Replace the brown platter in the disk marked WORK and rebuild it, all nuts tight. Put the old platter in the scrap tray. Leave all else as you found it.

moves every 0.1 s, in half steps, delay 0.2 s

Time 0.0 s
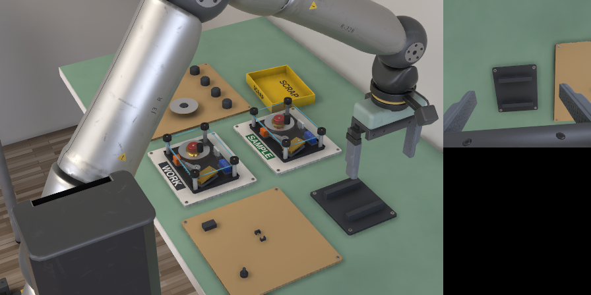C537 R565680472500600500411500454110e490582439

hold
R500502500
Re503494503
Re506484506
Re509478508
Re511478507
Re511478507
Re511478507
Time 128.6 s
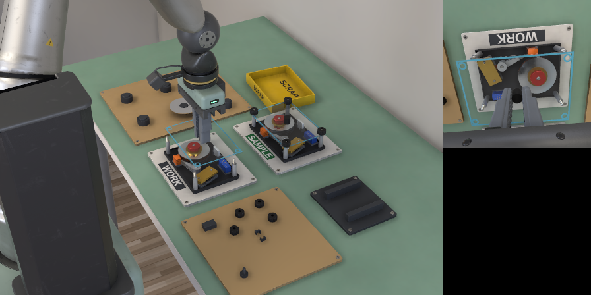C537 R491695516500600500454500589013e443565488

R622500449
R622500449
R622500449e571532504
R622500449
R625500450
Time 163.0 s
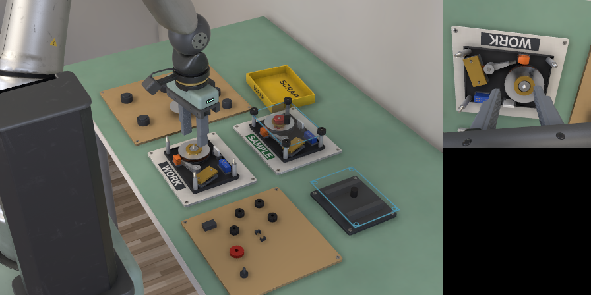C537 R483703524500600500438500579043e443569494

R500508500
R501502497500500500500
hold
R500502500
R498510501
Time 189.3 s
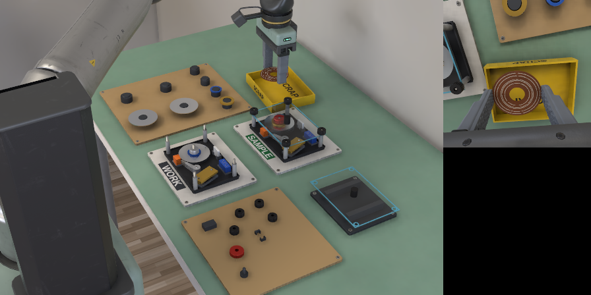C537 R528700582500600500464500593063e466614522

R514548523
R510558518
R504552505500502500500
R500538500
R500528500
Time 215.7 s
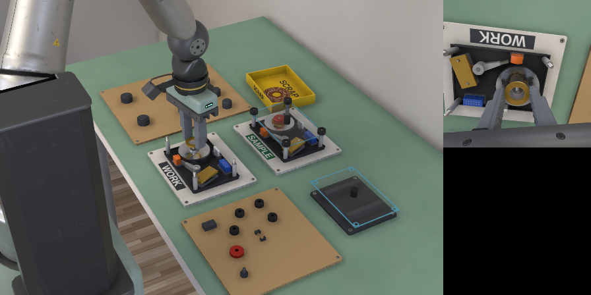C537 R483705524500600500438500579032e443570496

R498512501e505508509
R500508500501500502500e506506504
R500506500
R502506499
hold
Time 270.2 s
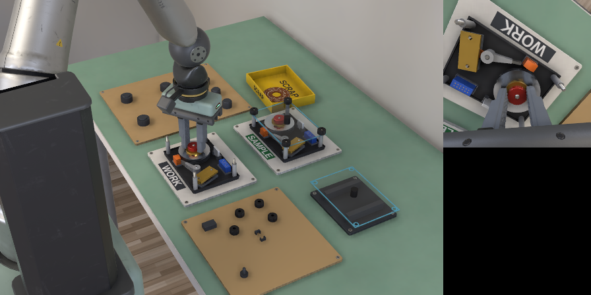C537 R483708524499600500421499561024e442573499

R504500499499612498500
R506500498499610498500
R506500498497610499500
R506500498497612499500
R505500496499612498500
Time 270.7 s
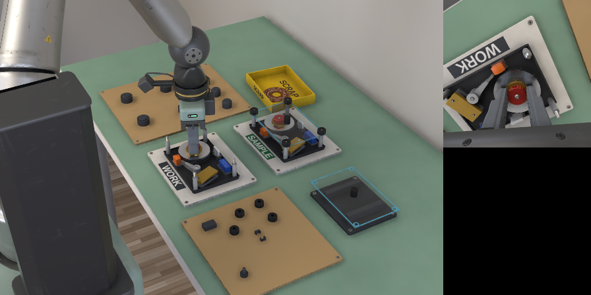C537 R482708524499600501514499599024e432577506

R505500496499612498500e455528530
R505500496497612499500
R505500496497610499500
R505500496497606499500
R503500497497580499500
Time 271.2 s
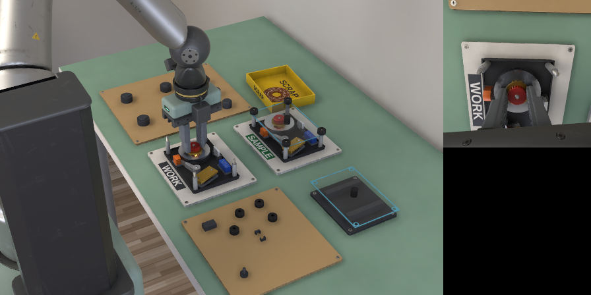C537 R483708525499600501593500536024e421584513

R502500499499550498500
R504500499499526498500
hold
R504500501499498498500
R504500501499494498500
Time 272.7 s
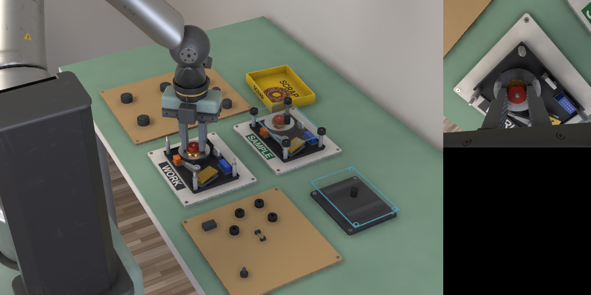C537 R483708524499600500598501479025e417588516

R500500500500498500510
R501496497499494498500
R507474496499480498500
R518450492500464500500
R551448477500446500500
R583462459500434500488
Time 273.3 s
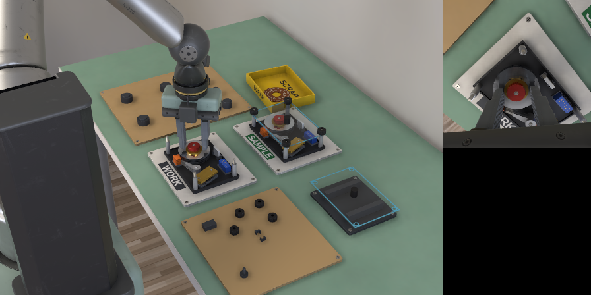C537 R484704524500600500599500490035e418584512

R602480451500424500500
R607494449500416500500
R609500449500410500500
R609500447500406500500
R609500447500404500500e601508473
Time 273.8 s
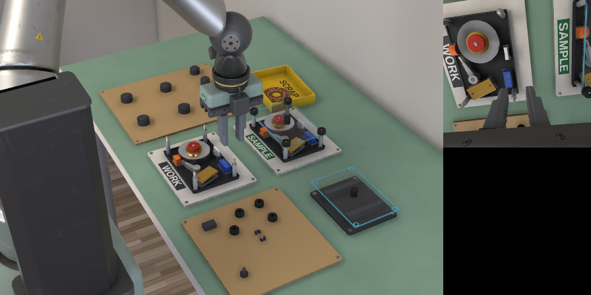C537 R508697512500600500583500556023e444579506

R609500449500406500500
R607500449500408500500
R607500447500412500500
R609500447500420500500
R602502451500428500500
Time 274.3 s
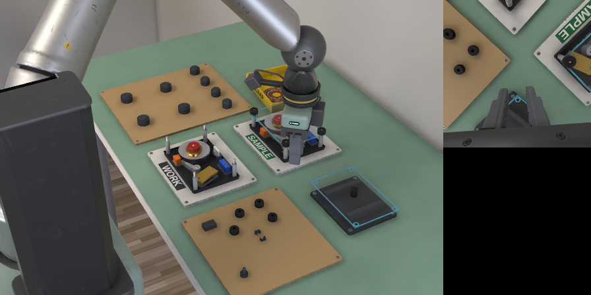C537 R538697497500600500509500600023e471582496

R576512462500440500500
R546522478502456499500
R520518491501476497500
R506506498499492498500
hold
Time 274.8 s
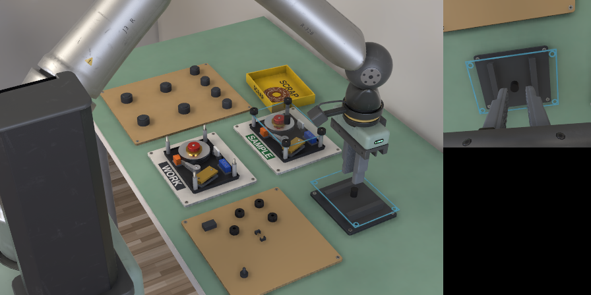C537 R559700487499600501455499589023e486588488

R500500500
R499504498
R500522500
R501542502
R501540502
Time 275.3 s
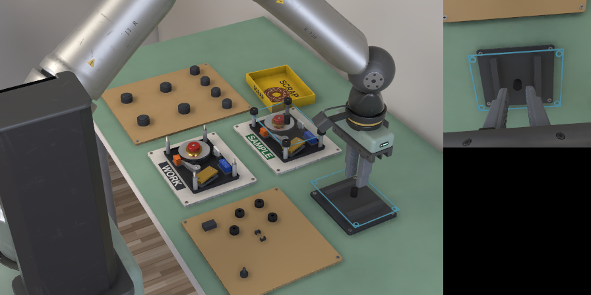C537 R559701487500600500453500588023e487590488

R500528500
R498514501
R500506500
R500502500
hold
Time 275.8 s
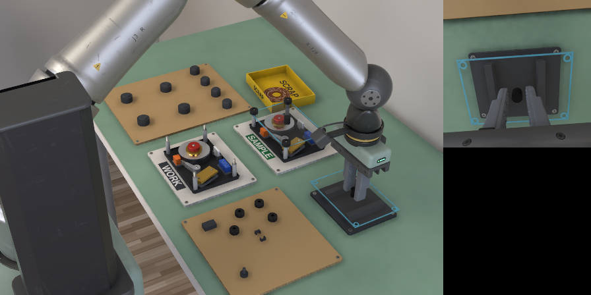C537 R559709488500600500453500589023e489593489

hold
R500500500500500500485
hold
hold
hold
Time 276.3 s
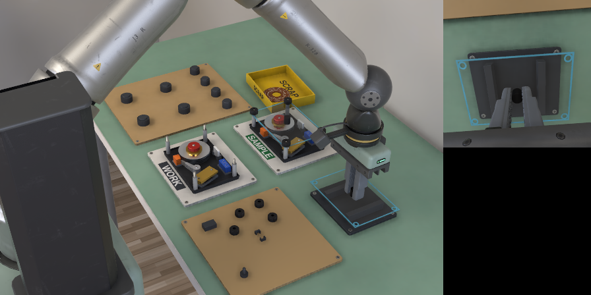C537 R559710488500600500453500589013e489593489

R500498500500500500495
R500482500
R498462501
R487446504
R468442513
R434454529
R400472542e419448517
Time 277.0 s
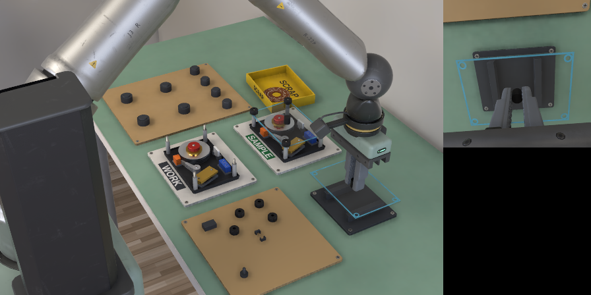C537 R557701488500600500453500589013e483586488

R382488550
R379496549
R379500549
R379500549
R379500549
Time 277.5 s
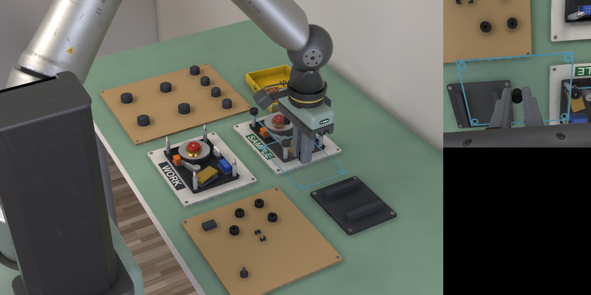C537 R528695500500600500454500589013e461573491

R379500549
R382500550
R389504548
R420516533
R453526518
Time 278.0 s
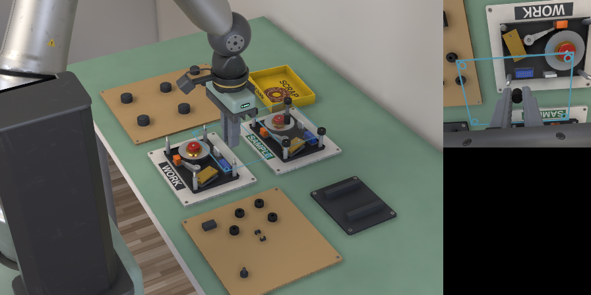C537 R495696514500600500454500589013e441567491

R481520506
hold
hold
hold
R501504502
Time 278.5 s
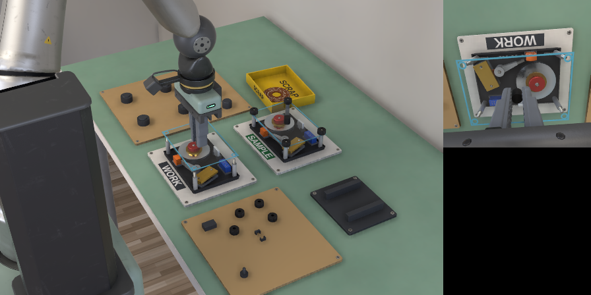C537 R486700517500600500453500589013e439567493

R501510502500498500500
R501510502
R499508503
R500506500
R500506500
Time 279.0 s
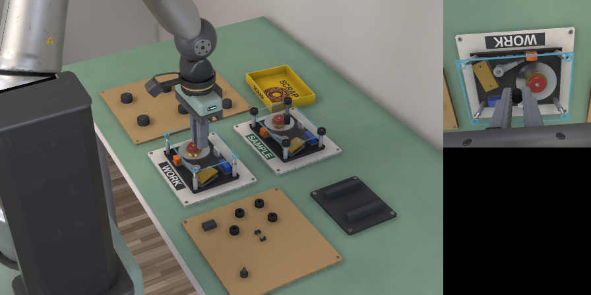C537 R486701518500600500453500588013e440569494

R500504500
hold
hold
R500504500
R500510500
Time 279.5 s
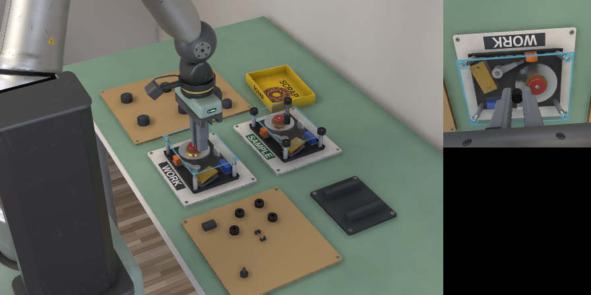C537 R486702518500600500453500588013e441569495

R500510500
R500508500
hold
hold
hold
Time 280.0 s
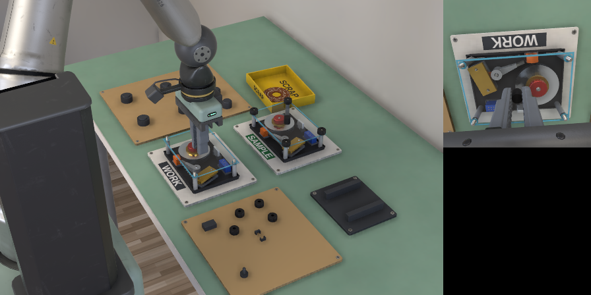C537 R486705518500600500453500588013e442570496

R500500500500500500510
hold
hold
hold
R499488498500508500500
R501466497500520500500
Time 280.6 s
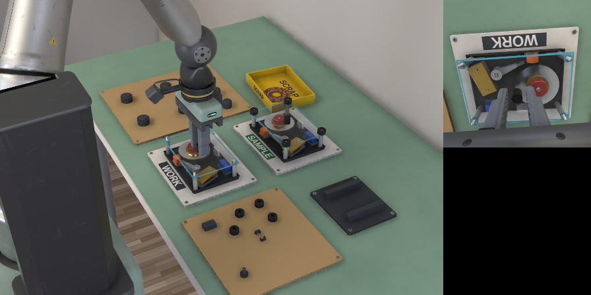C537 R486705518500600500453500588023e442570496

R513458475500532500500
R533470436500544500500
R548488404500550500503
R556498389500554500500
R557510386500554500500
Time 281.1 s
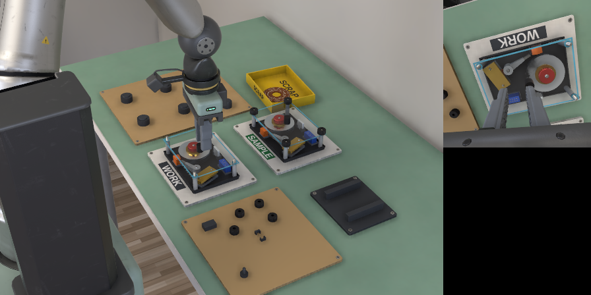C537 R491697508500600500479500598023e442566489

R556526389500552500500e561516499
R543542414497546499500e563528513
R522554453497538499500e559532520
R509544482500526500500e542526518
R503520495500512500500e518514509
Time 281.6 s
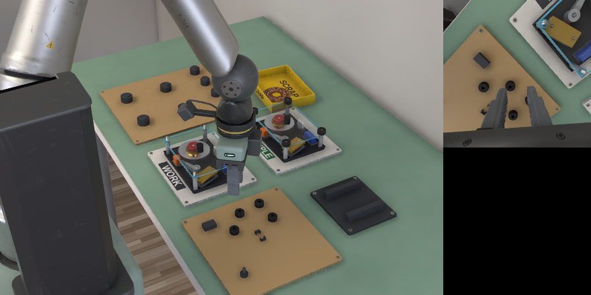C537 R505704481500600500527500596026e458570489

R500504500
hold
hold
hold
R501512502
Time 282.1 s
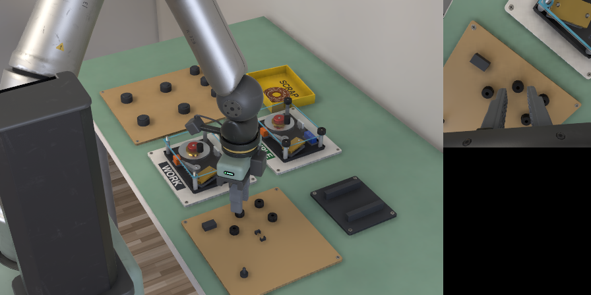C537 R505708480500600500535500594026e460572490

R499524503
R501526502
R500520500
R500514500
hold
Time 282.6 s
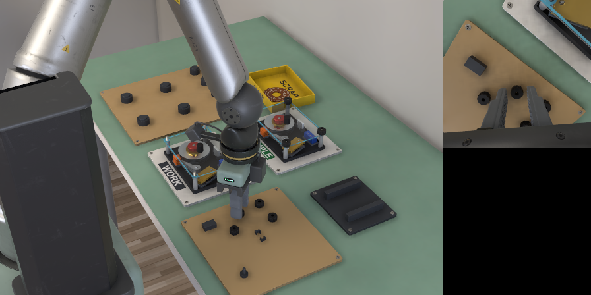C537 R505713480500600500535500594026e464575491

R500502500
hold
hold
hold
R500500500500500500484
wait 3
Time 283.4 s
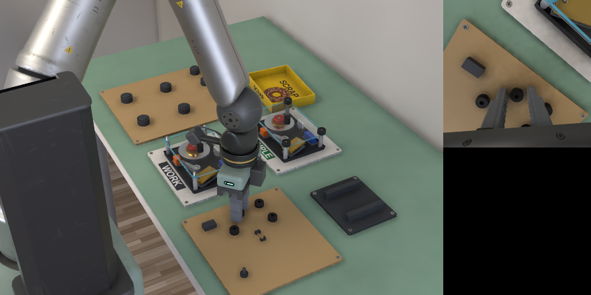C537 R505714480500600500535500594017e465575491

R500496500500476500500
R500490500500432500492
R500484500500404500500
R500480500500396500500
R501476502500396500500
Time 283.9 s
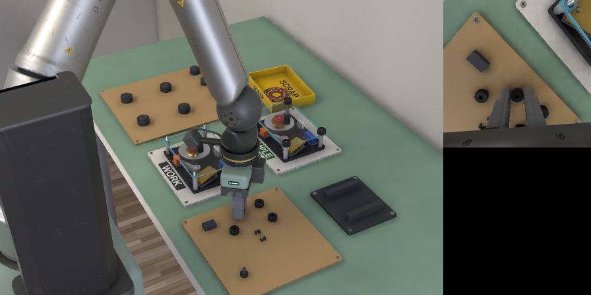C537 R505713480500600500502500600017e466572486

R499470503500396500500
R499464509500394500500
R499460517501396502500
R499462528501396502500
R498468537500396500500
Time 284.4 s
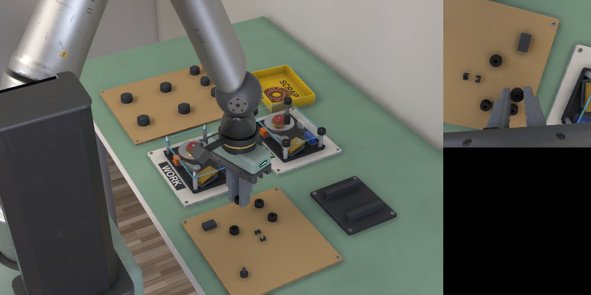C537 R505705482500600500416500555017e462565475

R498478545499394498500
R498488549500396500500
R498494551500396500500
R496498550500396500500
R496500550501396502500
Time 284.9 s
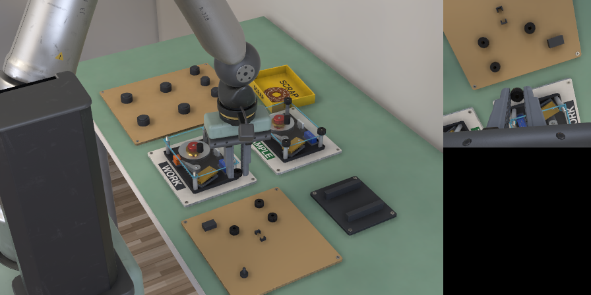C537 R504698493500600500409500459017e461563472

R497502547501394502500
R499506540502394499500
R498510532502396499500e520510502
R499512522500396500500
R499514509500396500500
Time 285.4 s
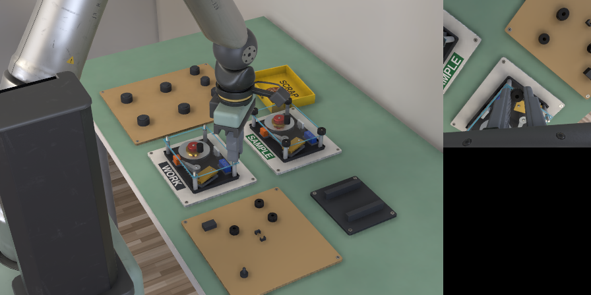C537 R503699506500600500487500401017e466566472

R501510502501420502500
R500504500501462502500
hold
hold
hold
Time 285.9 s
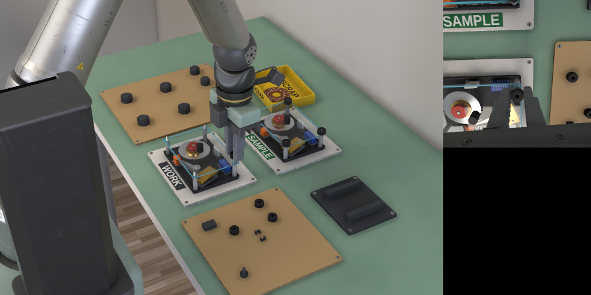C537 R503701508500600500551500414017e471567470

R500504500e506502494
R500506500e512504492
R500508500e511504494
R500506500e508504497
R500506500e506502500
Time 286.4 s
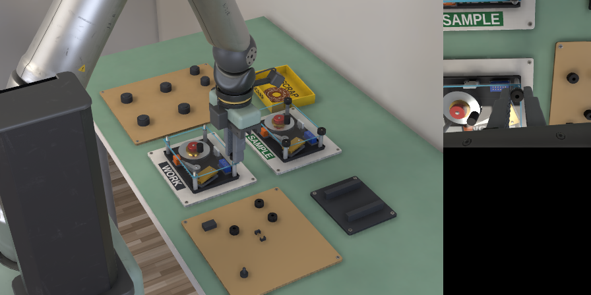C537 R503702508499600500551500414017e473568469

R500506500e505502503
R500506500e503502503
R500506500e503504503
Re503502501
hold
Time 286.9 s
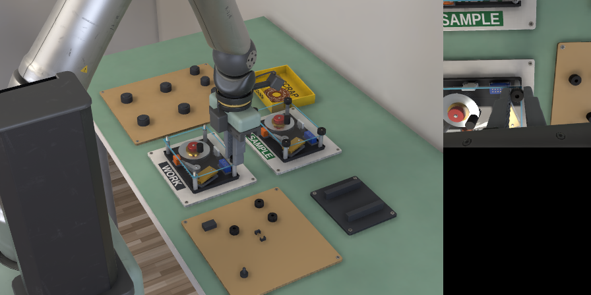C537 R503704508500600500551500414017e474569469

hold
R499504498499548498500
R499504498499598498500
R499504498500618500500
R499504498500620500500
R500504500498620501500
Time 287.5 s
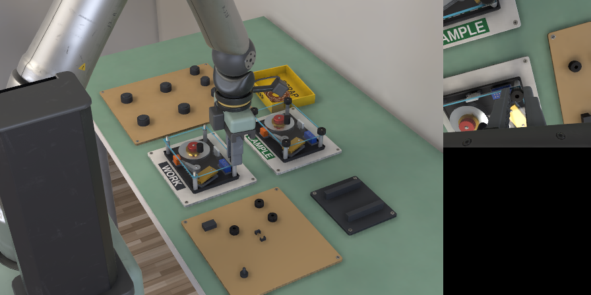C537 R503704508500600500507500400017e470568473

R500504500498620501500
R500504500500620500500
R500504500500618500500
R500504500498618501500
R500504500498620501500
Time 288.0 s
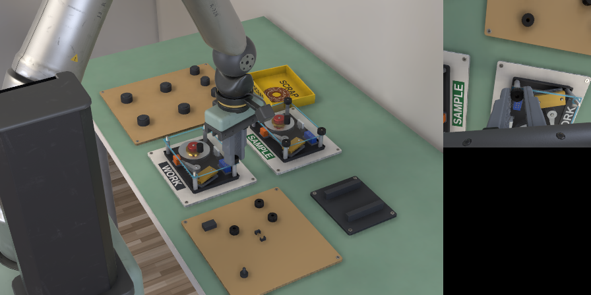C537 R503704508500600501413500451017e464568481

R500504500500620500500
R500504500500620500500
R500504500498620501500
R500504500498620501500
R500504500500620500500e465516541
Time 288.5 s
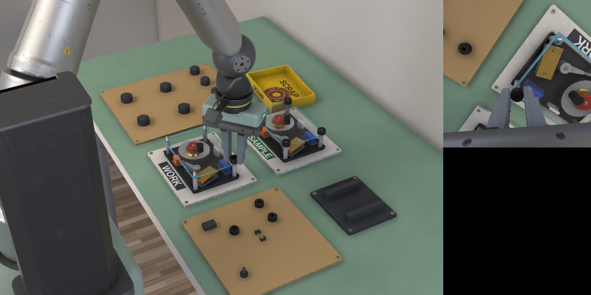C537 R503704508500600501418500557017e457570489

R500504500499620498500
R500504500497618499500
R500504500500618500500
R500504500500620500500
R500504500498620501500
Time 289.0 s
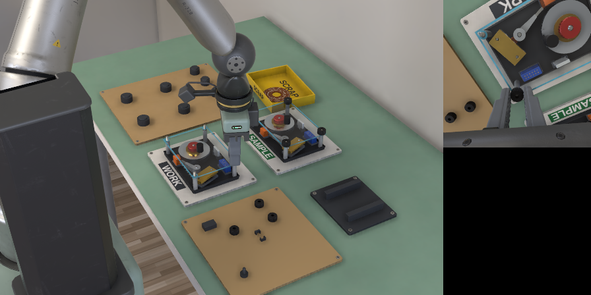C537 R503704508500600500515500599017e448574499

R499504498498620501500
R499502498499620498500
R499502498497620499500
R499502498498620501500
R499502498500620500500
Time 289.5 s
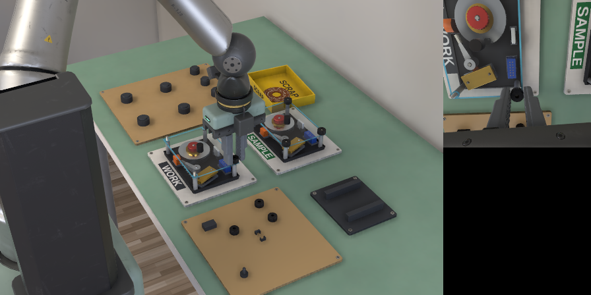C537 R503704508500600500596500529017e439581509

R499502498500618500500
R499502498498618501500
R499502498498620501500
R499502498500620500500
R499502498499610498500e476540529
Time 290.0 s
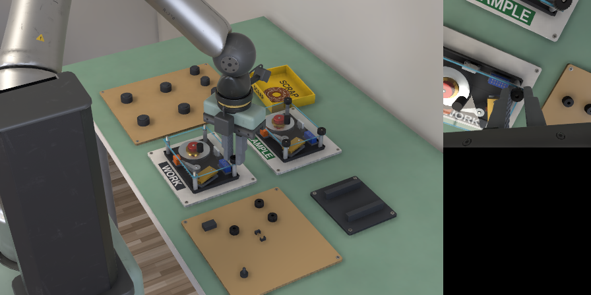C537 R503704508500600500568500426017e432590518

R499502498498570501500
hold
hold
hold
R499502498500490500510
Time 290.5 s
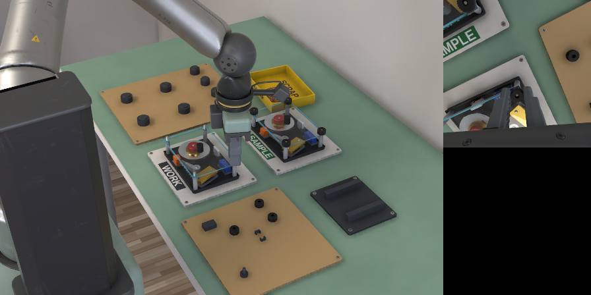C537 R503704508500600500509500400017e429596522

R500502500500474500508
R500502500500438500500
R500500500500402500500
R500498500500386500500
R500498500500384500500e519468475
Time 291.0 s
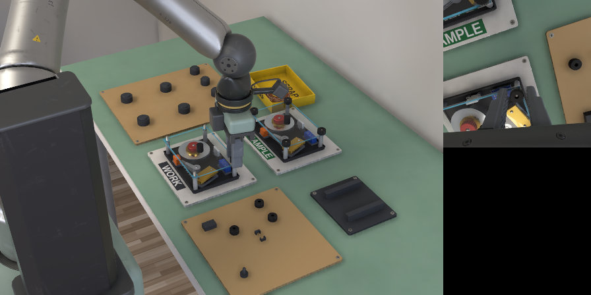C537 R503704508500600500542500409025e432591519

R500500500500384500500
R500500500500384500500
R500500500500384500500
R500500500500384500500
R500500500500384500500
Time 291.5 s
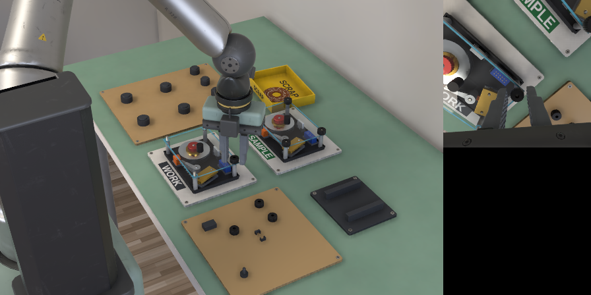C537 R503704508500600500600500497025e438582511

R500500500501384502500
R500500500501384502500
R500498500500384500500
R500498500500384500500
R500500500500384500500
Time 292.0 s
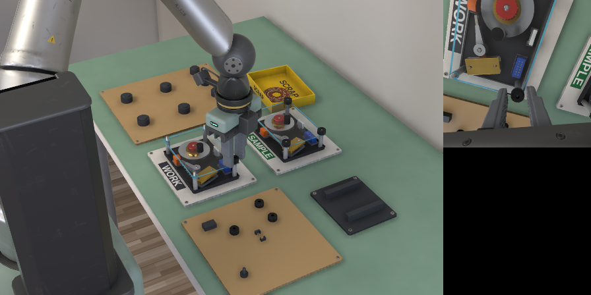C537 R503704508500600500547500588025e447575500

R502500499500384500500
R500500500501384502500
R498500501501384502500
R500500500500386500500
R500500500500384500500e521494476
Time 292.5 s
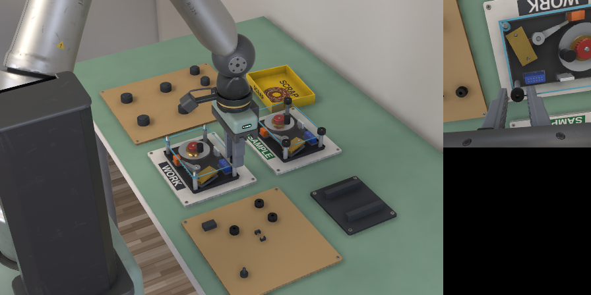C537 R503704508500600500442500582025e456570490

R500500500500384500500
R500500500500384500500
R500500500500384500500
R500500500500386500500
R500500500500386500500
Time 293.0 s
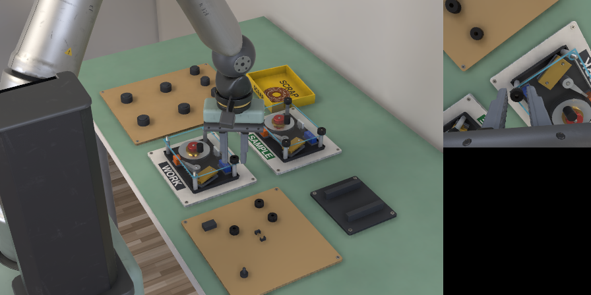C537 R503704508500600500401500484025e462569483

R500500500500384500500
R500500500500384500500
R500500500500384500500
R500500500501384502500
R500500500501386502500
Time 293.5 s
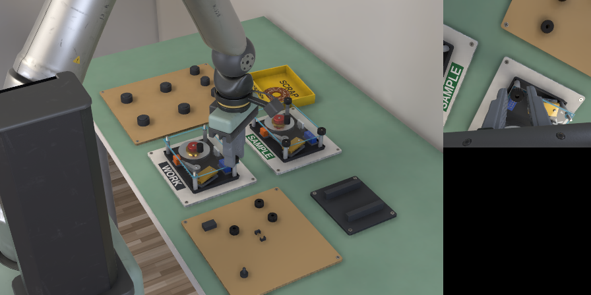C537 R503704508500600500469500405025e469568475

R502500499500394500500
R500500500500434500500
R500502500500476500500
hold
hold
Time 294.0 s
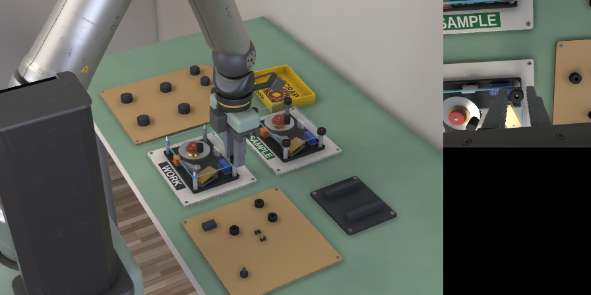C537 R503704508500600500551500414025e474569469

R500500500500512500487
R500500500500526500500
R500500500500562500500
R499500498500600500500
R500500500500616500500
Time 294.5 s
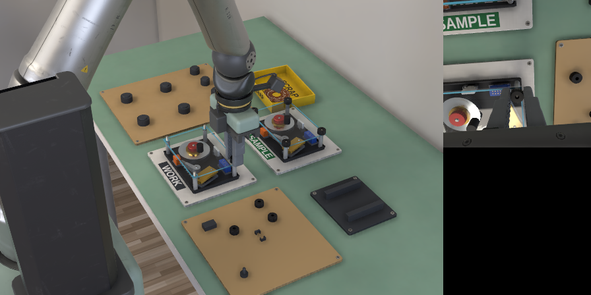C537 R503704508500600500538500408017e473569471

R500500500500618500500e469498534
R500500500500618500500
R500500500500616500500
R500500500500616500500
R500500500499618498500
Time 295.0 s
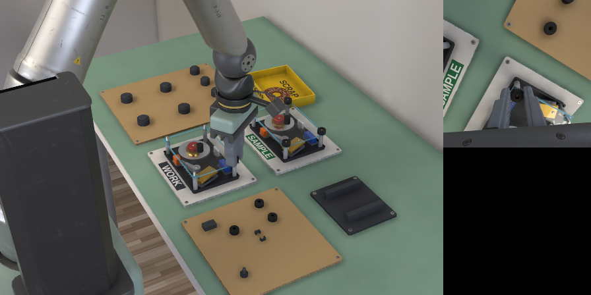C537 R503704508500600500435500424017e466569479

R500500500499618498500
R500500500500616500500
R500500500500616500500
R500500500500616500500
R500500500498618501500
